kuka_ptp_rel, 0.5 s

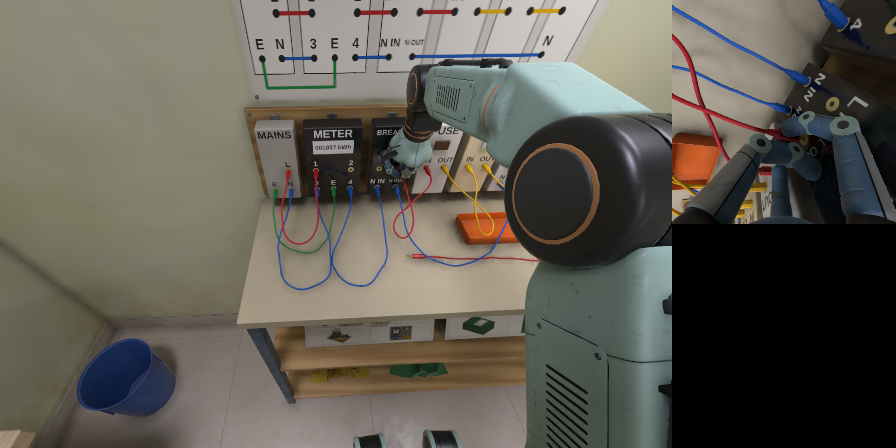R joints -1 22 70 -1 58 4, 632 9 128, 30 -1 -95, 95 -3 31, 18, tips 0 29 102, 10 0 131, -12 0 131. Torso joints 106. Base. Camera 75 205 535, 70 -4 -72, -6 -100 0

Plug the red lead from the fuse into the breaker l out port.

PTP_REL {A1 0.11, A2 -2.66, A3 5.74, A4 0.21, A5 -8.24, A6 -0.50}
GRIP(2.6)
SET_thumb({thumb_x 0.0, thumb_y -1.1, thumb_z -2.5})
